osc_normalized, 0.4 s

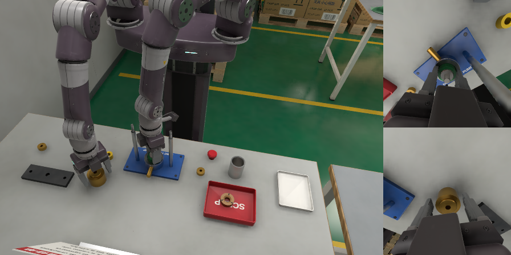R 501 -172 854, 0 0 -100, 77 -64 0, 73. L 397 -5 881, 0 0 -100, -77 -64 0, 43. Base. Camera 935 196 1596, -69 -10 -71, -18 98 5

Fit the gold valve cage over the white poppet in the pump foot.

[0.003, -0.001, 0.014, 0.000, 0.001, -0.007, 0.04, 0.005, 0.003, 0.015, 0.003, 0.002, 0.001, -0.27, 0.000, 0.000, 0.000]
